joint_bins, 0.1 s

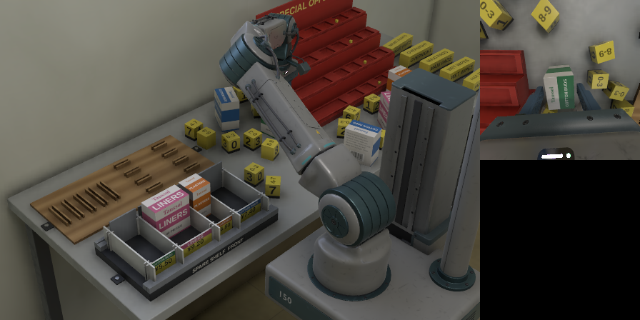R joints 94 64 -60 72 54 73 112, -289 -526 81, 0 1 -100, 100 8 0, 62. Torso joints 544. Base. Camera 965 611 1115, -57 -58 -58, -72 70 0

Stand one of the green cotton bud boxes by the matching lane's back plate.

128 128 128 128 128 128 128 137 128 128 128 128
